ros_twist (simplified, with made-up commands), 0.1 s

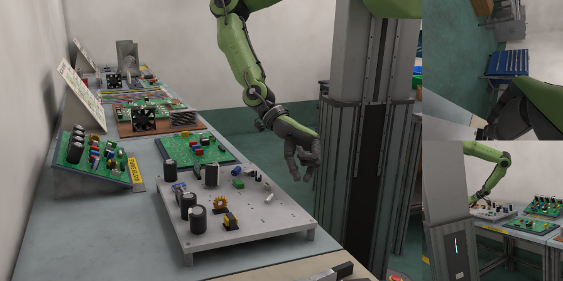R 289 -356 63, 71 -21 -68, 27 96 -1, 0, tips 15 38 125, 17 56 126, 6 43 74, -10 40 66. Base. Camera 1022 -637 414, -94 10 -33, 12 99 -2

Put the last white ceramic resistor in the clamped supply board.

twist: {linear: {x: -0.025, y: -0.003, z: -0.007}, angular: {x: 0.09, y: -0.15, z: 0.08}}
gripper: {position: 0.000}
thumb: {thumb_x: 0.000, thumb_y: 0.000, thumb_z: 0.000}
index: {index_x: 0.000, index_y: 0.000, index_z: 0.000}
middle: {middle_x: 0.000, middle_y: 0.000, middle_z: 0.000}
ring: {ring_x: 0.000, ring_y: 0.000, ring_z: 0.000}
cmd_vel: {linear: {x: 0.000, y: 0.000}, angular: {z: 0.00}}
